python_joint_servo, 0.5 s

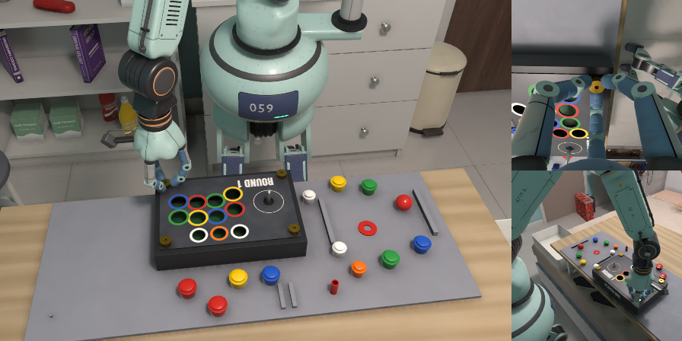R joints 32 30 120 10 24 164, 342 -226 858, 1 -1 -100, -91 42 -1, 15, tips 0 -16 146, 13 7 146, -13 7 147. Torso joints 283. Base. Camera 1059 -87 1583, -71 4 -70, 5 100 1
arm.servo_j([0.556, 0.520, 2.091, 0.169, 0.415, 2.870])
arm.gripper.move(0.015)
arm.move_thumb(0.000, -0.016, 0.146)
arm.move_index(0.013, 0.007, 0.146)
arm.move_middle(-0.013, 0.007, 0.147)
torso.move(0.283)
base.move(0.000, 0.000, 0.000)

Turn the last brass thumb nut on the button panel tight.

arm.servo_j([0.558, 0.520, 2.088, 0.166, 0.420, 2.914])
arm.gripper.move(0.000)
arm.move_thumb(0.000, -0.012, 0.145)
arm.move_index(0.009, 0.005, 0.144)
arm.move_middle(-0.010, 0.005, 0.145)
